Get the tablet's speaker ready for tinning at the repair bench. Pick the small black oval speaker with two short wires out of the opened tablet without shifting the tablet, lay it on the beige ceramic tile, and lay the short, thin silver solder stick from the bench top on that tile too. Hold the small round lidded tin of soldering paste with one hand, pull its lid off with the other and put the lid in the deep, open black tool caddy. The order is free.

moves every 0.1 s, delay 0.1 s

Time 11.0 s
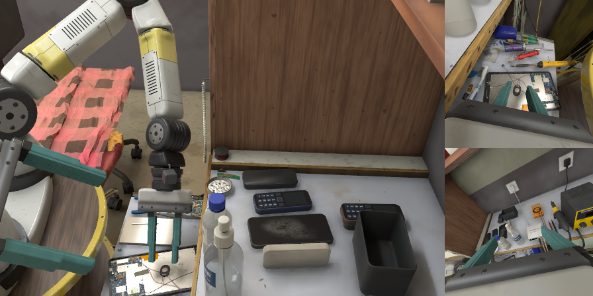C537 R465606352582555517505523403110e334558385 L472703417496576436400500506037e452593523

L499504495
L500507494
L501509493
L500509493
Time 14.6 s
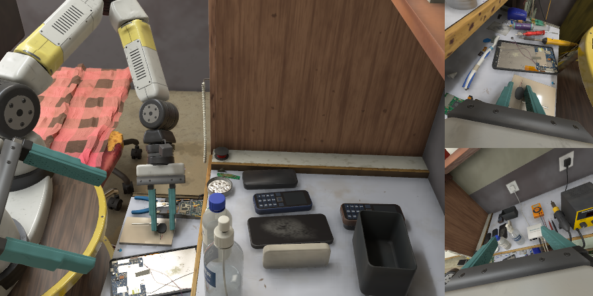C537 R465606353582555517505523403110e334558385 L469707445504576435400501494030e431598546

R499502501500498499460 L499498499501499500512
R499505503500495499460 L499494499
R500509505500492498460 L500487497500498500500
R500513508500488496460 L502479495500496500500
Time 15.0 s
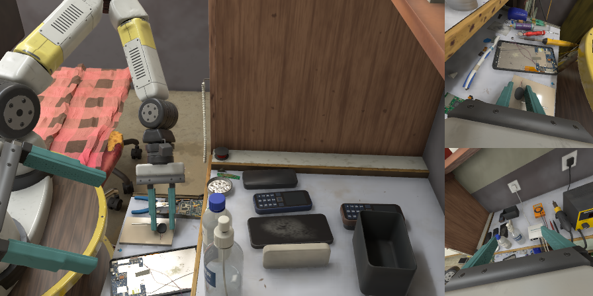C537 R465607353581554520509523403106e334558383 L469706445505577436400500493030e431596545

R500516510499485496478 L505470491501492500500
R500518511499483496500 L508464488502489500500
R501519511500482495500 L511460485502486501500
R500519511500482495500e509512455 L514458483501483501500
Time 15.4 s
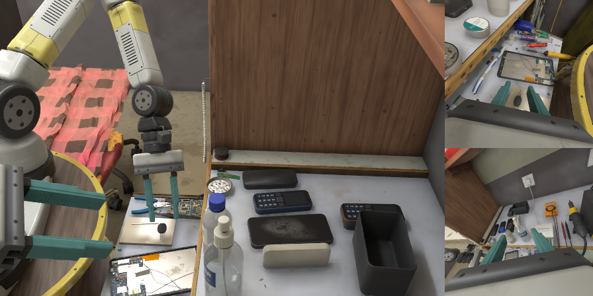C537 R466614358578550537531521407062e334561368 L471694441512578438402500482042e427582538

R499520512499483495500e511512457 L514460484501482500500
R499519512499483495500e515512460 L514466486501482500513
R499519512499482496500e518512460 L514475488501482500500
R499519511499482496500 L513483491500482500500
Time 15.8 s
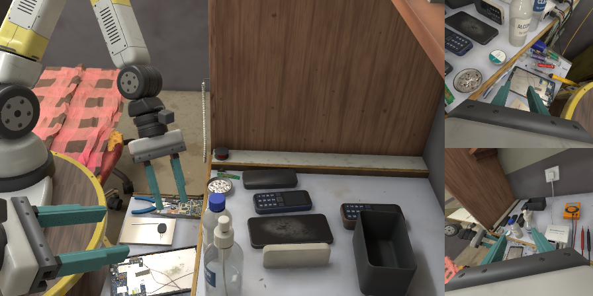C537 R466623363569544558557517419062e339567349 L478677435527579445410500456042e419561520

R499519511499483495500 L512491493500482500500
R499519512499483495500 L512496495500482500500
R499519511499483496500 L512497496500483500500
R498519511499483496500 L512498497500483500500e498489463
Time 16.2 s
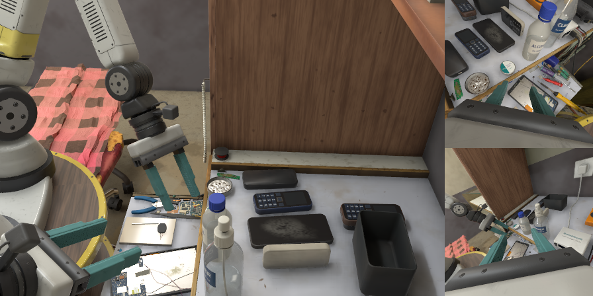C537 R466632368554540574578511438062e348573332 L484673431540580455426500433055e415550500

R498519511499483495500 L512498498500482499500e499492465
R498519511499483495500 L512497498500482499500e499493467
R498517510499484496500 L511497497500482500500e500495469
R497514508499486497500 L511498497500482500500
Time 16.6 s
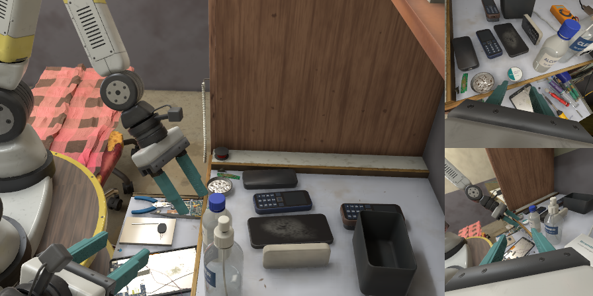C537 R466641372535537586592505461062e361582318 L490672429551580468447500415055e415546484

R498510506499490497500 L509498498500484500500
R498505504499494498500 L507499498500486500500
R498502502 L505499499500489500500
R499501502 L502499500501493500500
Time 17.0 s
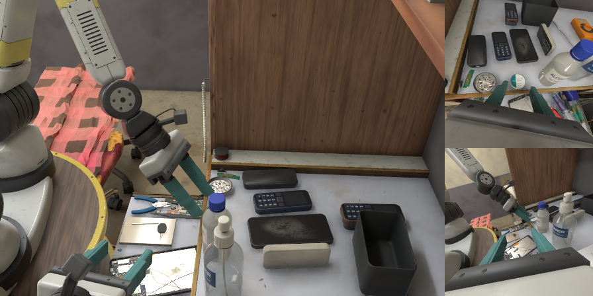C537 R466646375522537590597500476062e369587311 L494671428557580481469499405055e415545474

hold
L500499500
hold
hold
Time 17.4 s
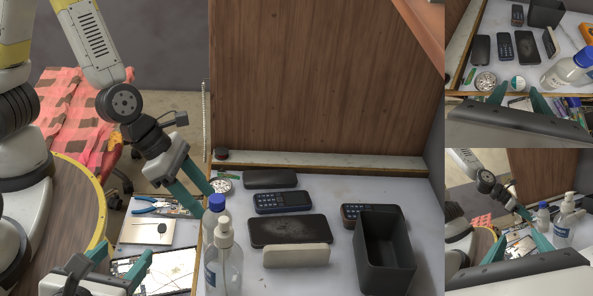C537 R466646375522537590597500476062e369587311 L495671428558580485475500403055e416545471

L499500501
hold
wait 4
R498499502
hold
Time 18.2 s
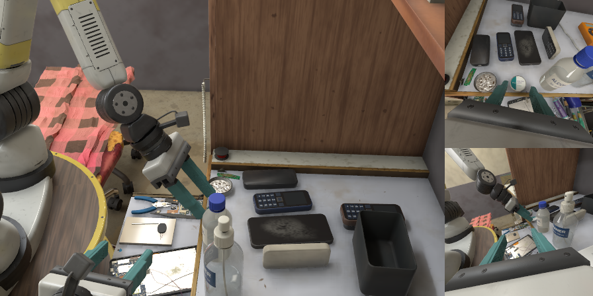C537 R466646375522537590597500476062e369587311 L495671428558580485475500403055e416545471

hold
hold
L502500500499499500497
L505502500
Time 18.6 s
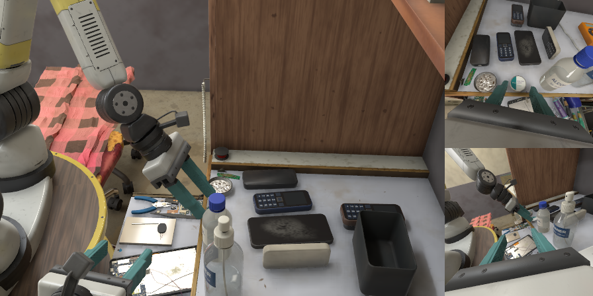C537 R465646375522537590597500476062e369587311 L496671428558580485475500403055e416545471

L508505499
L510507499
L510508499
L508508499
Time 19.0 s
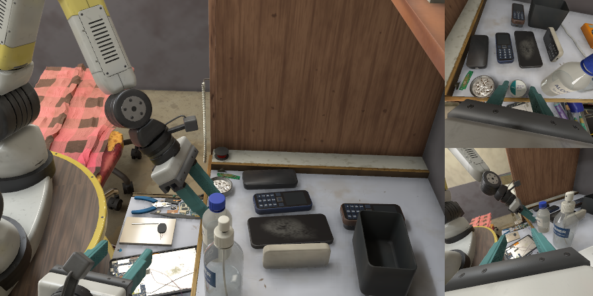C537 R465646375522537590597500476062e369587311 L500674427558580485476500403052e420547470

L504506500
L501503500
hold
L499500501
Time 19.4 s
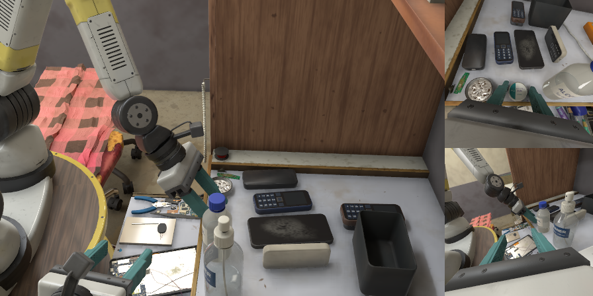C537 R465646375522537590597500476062e369587311 L502676426558580485476500403052e425549470

L499500501500500499460
L499500501500500500460
L499499501500500500460
hold
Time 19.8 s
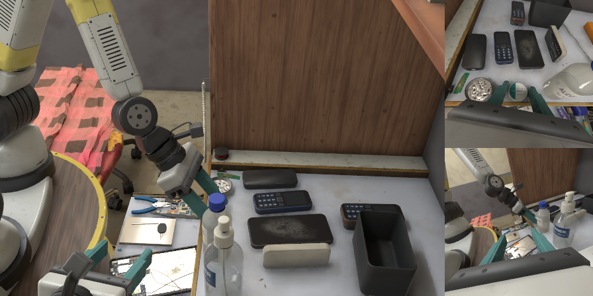C537 R465646375522537590597500476062e369587311 L502677426558580485476500403052e425549470

hold
L499500501500500500490
L499500501500500500490
L499500501500500500490
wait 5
R500501505501499499500 L497497502
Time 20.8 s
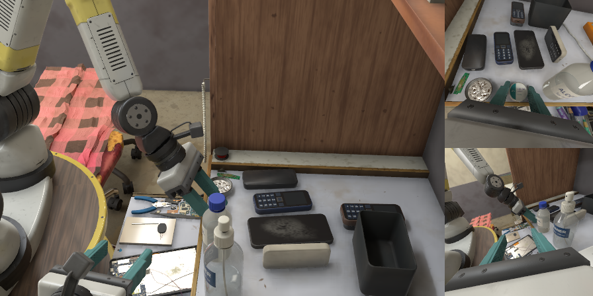C537 R465646375522537590597500476062e369587311 L502676426559580485476500403045e425549470

R501503511503499499500 L495494502
R503507520506500499500 L492489501
R504510527508500498500e510529482 L488485499500499500500
R506513533510500497500 L481481497500497500500
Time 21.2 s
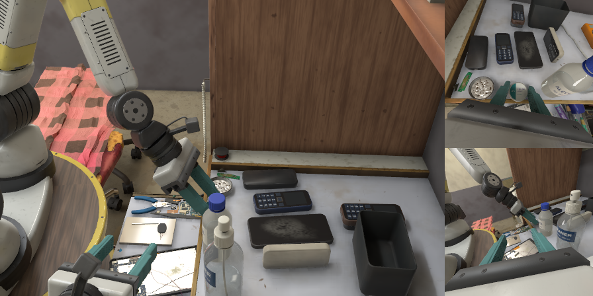C537 R467649382522531593597500477062e371591308 L500673427559580485476500403045e422548470

R508515537511501497500 L475478494500495500500
R508515539511501497500 L471477492500494500500
R508515539511500497500 L469478490500494500500
R507514535510500497500 L470480490500494500500
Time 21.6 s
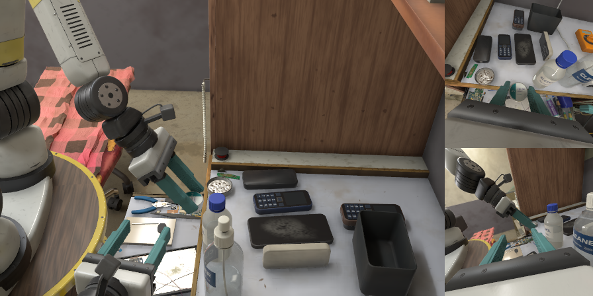C537 R471655398523513596597500477062e379611299 L489663423560579490483500401045e408543470

R505512529509501498500 L474484492500495501500
R503508520506501499500e517526496 L482488495500496501500
R502504512503500499500e513508499 L490493498
R501502506e508500500 L495496499500499500500
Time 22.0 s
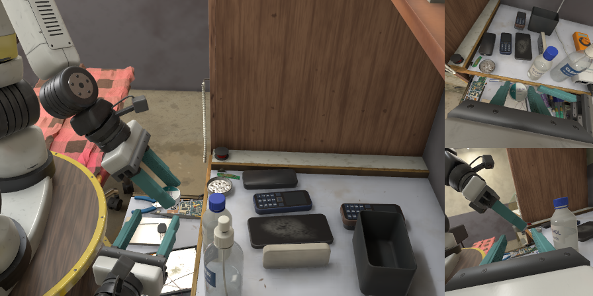C537 R473660409523501597597500477062e389630295 L479657420560580494490500400045e398541472

R500501503e505497500 L497498500
Re503496500
hold
hold
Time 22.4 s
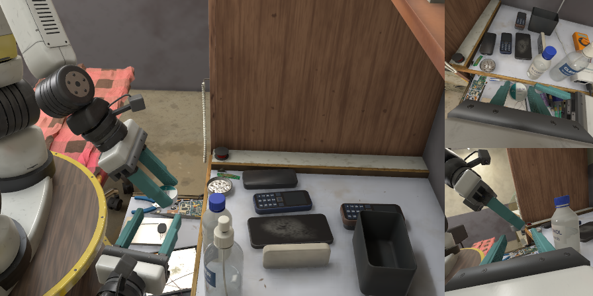C537 R474661410523500597597500477062e392630295 L478656419560580494491500400045e397541472

R499499503e503498500
R500499506e507496501
R501499509e511497501
R502499512e513500501
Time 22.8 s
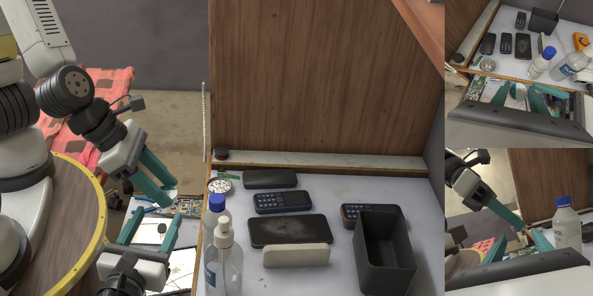C537 R474661412523500597597500477062e393629295 L479656419560580494491500400045e397541472

R503500516e515504500
R504500518e516508500
R503499517e516507501
R502499514e514503501
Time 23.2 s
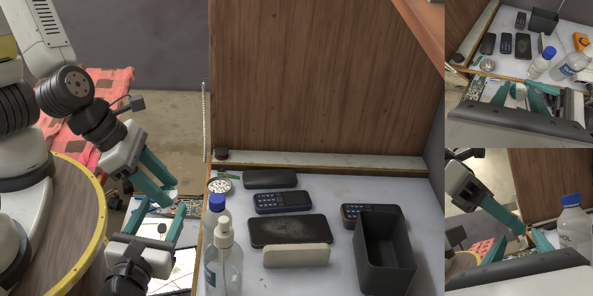C537 R476661418523500597597500477062e400630295 L479656419560580494491500400045e397541472

R501499510e511500501
R500499507e508498501
Re505498501
hold
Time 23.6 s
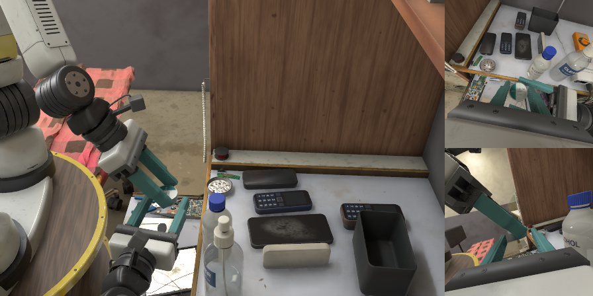C537 R477660422523500597597500477062e404630296 L479656419560580494491500400045e397541472

hold
R500499501500500500460
R500499501500500500460
R499500501500500500460
hold
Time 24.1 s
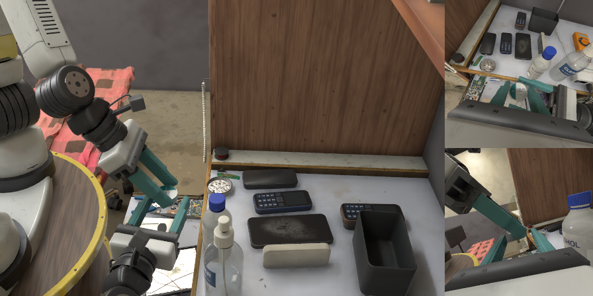C537 R477660422523500597597500477054e405630296 L479656419560580494491500400045e397541472

R499499501500500499460
R499499500500500499490
R499499500500500500490
R499500501500501500490
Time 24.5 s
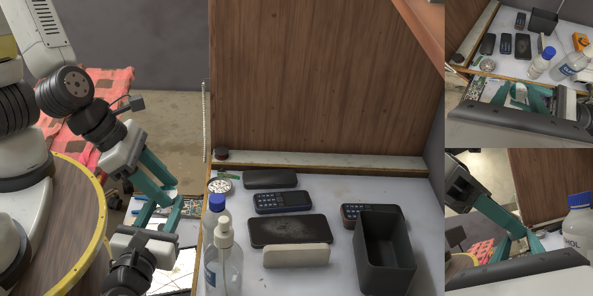C537 R477660422523500597597500477040e405630296 L479656419560580494491500400045e397541472

hold
hold
L498499501
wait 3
L499498501
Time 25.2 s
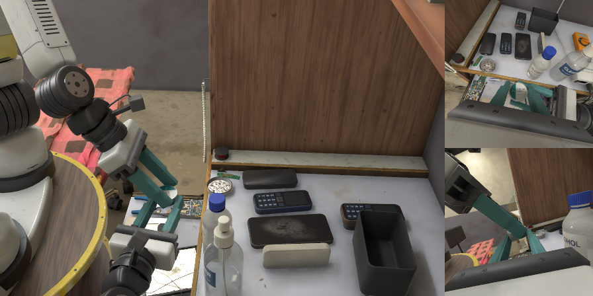C537 R477661422524500597597500476040e404631295 L478656419560580494491500400045e397541472

L498496501
L498493501
L498491501
L499490501
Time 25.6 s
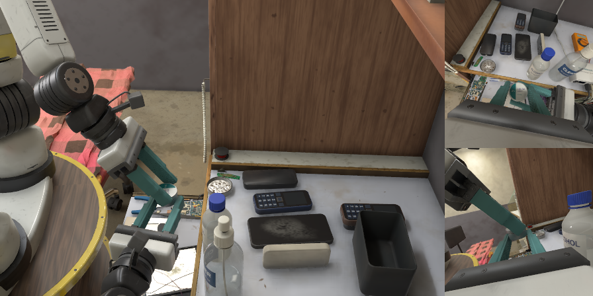C537 R477661422524500597597500476040e404631295 L478655419560580494491500400045e396541473

L499490501
L499490501
L499491501
L499494501
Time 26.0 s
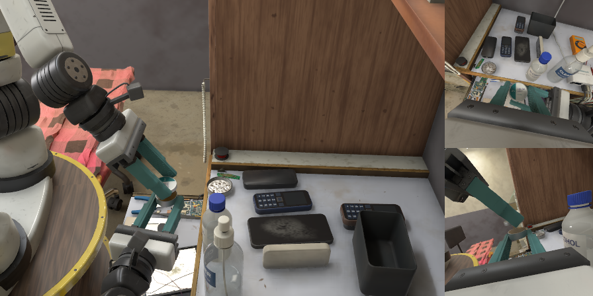C537 R477661422524500597597500476040e404631295 L478650419560580494491500400045e393540475

hold
hold
hold
L505498502
L512496503
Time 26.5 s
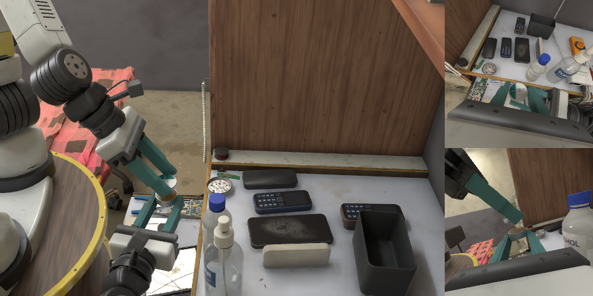C537 R477661422524500597597500476040e404631295 L478649419560580494491500400045e392540476

R499499501 L523493505500500501500
L533490507500500502500
L542489508500500502500
L547488508500500502500
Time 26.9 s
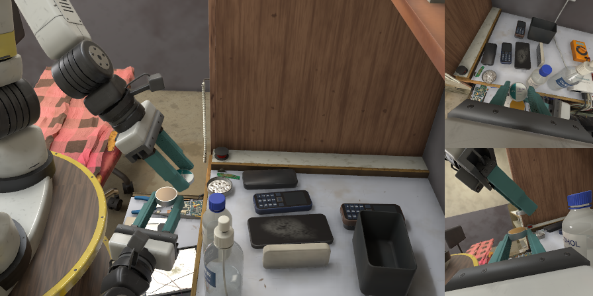C537 R477661422524500597597500476040e404631295 L489647421558581495491500400045e397541475

L549489505500500502500
L549492500500500502500
L548498494500500502500
L547502488500500502500
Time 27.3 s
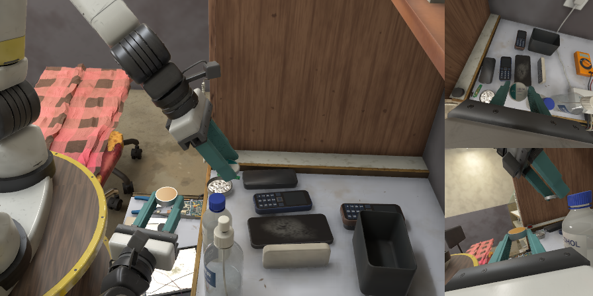C537 R477661422524500597597500476040e404631295 L511643423555583495491500400045e410544471

L547505483
L547506479500501501500e544522479
L546507478500501502500
L546508478
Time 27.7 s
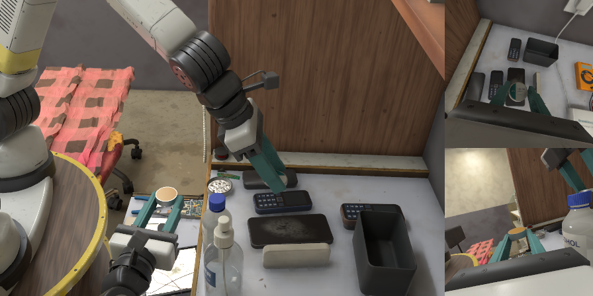C537 R477661422524500597597500476040e404631295 L533645415552586495490500400045e430552464

L546508479500500501500
L546507479500500501500
L547507478500500501500
L546506478500500501500
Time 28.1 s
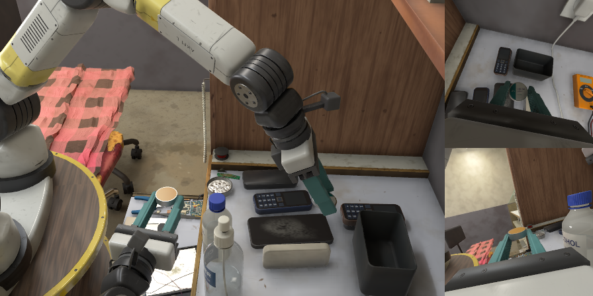C537 R477661422524500597597500476040e404631295 L554649405548587495490500401045e449567455

L542505481500500501500e538557476
L535504484
L524502490499500500500
L513500494
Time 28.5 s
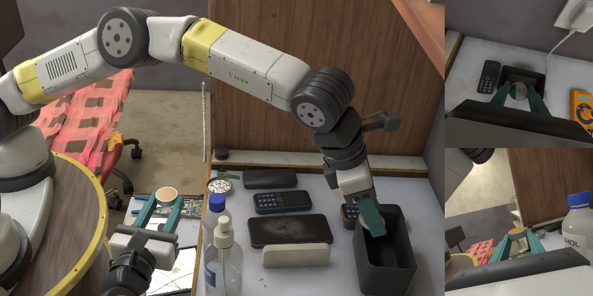C537 R477661422524500597597500476040e404631295 L573653397545589496490500401045e465590445

L506499499
L502499500
hold
hold
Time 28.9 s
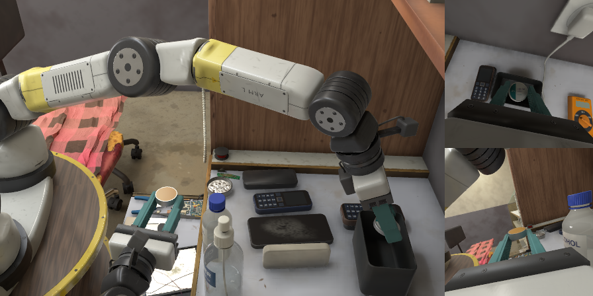C537 R477661422524500597597500476040e404631295 L577653395545589495490500401045e468599440

hold
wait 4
L499501501
L501504501501499500500
L503508500
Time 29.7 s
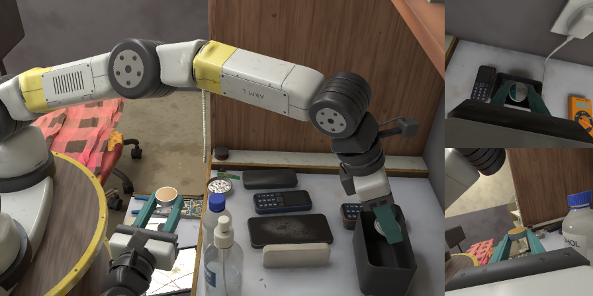C537 R477661422524500597597500476040e404631295 L577654394545589495490500401045e468599440

L504513500500500500500
L504518501
L503521501500500500500
L500523501
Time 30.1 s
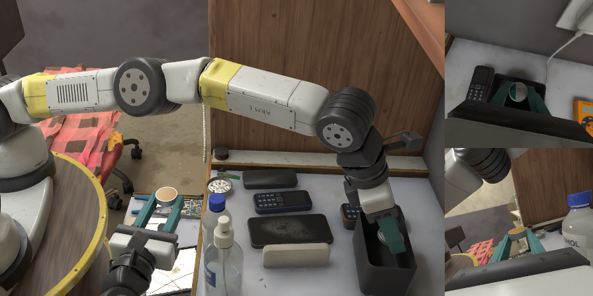C537 R477661422524500597597500476040e404631295 L580661394545589496490500400045e470607437

L498523501
L498522502
L498521502
L498518502
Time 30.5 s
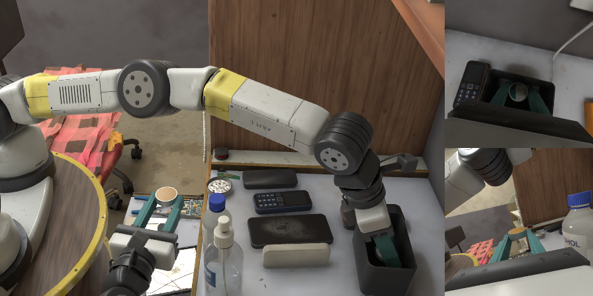C537 R477661422524500597597500476040e404631295 L580671394545589496490501400045e471608438

L498513501
L498508501
L498504501500500500510
L498501501500500500508
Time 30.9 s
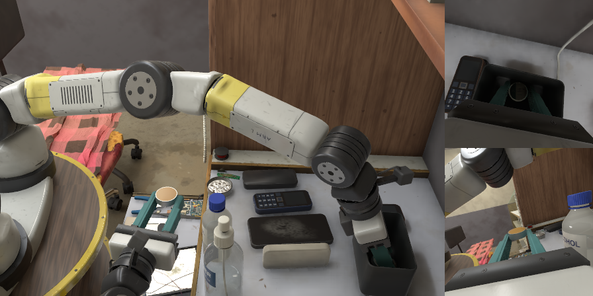C537 R477661422524500597597500476040e404631295 L580677394545589496490501400045e472609439

hold
hold
hold
hold
L497494501
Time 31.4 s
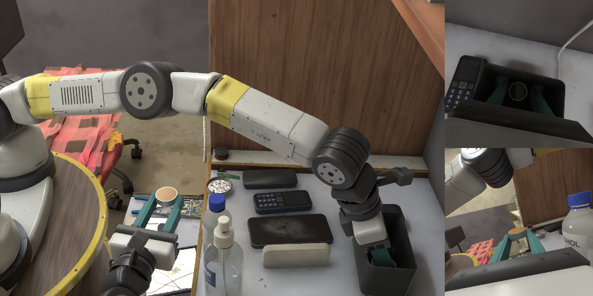C537 R477661422524500597597500476040e404631295 L580677394545589496490501400053e472610439

L496487501
L495478502
L495471502
L494463502
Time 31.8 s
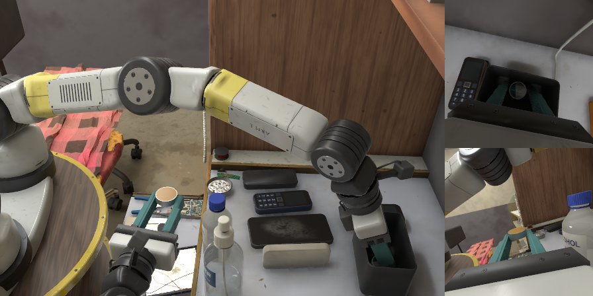C537 R477661422524500597597500476040e404631295 L579672394545589496490501400053e471607440

L491460502
L486462505
L478469509500500499500
L470476514500500498500
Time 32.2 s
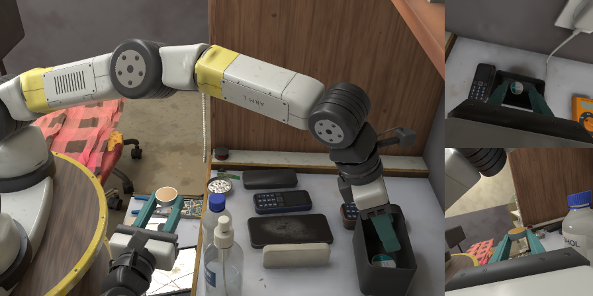C537 R477661422524500597597500476040e404631295 L576656395545589496490501400053e468598441

L462483518500500498500
L456489521499500498500
L452493522
L450494523500500499500
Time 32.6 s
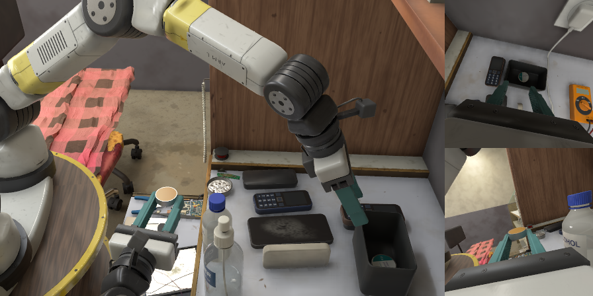C537 R477661422524500597597500476040e404631295 L560648402549587496490500400053e456574455

L451494523500500499500
L451494523500500499500
L451494523500500498500
L451493522500500498500
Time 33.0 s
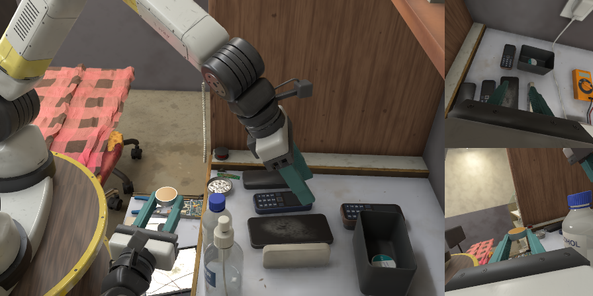C537 R477661422524500597597500476040e404631295 L539645412551586495490500400053e438557466

L452494522500500499500
L452496520500500499500
L451498516500500499500
L451502509500500498500
